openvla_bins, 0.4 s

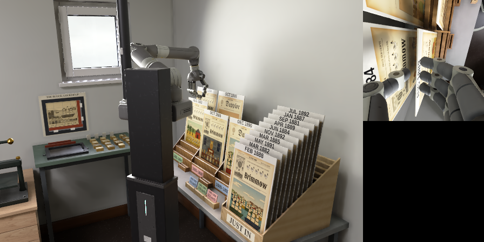R 115 -174 2151, 15 95 29, -88 26 -40, 18, tips 0 -39 176, 30 2 172, 0 2 172, -30 2 172. Base. Camera 820, -3 -97 -23

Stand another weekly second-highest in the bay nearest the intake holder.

171 124 49 127 128 129 30 128 128 128 128 128 128 128 128 128 128 128 128 128 128 128
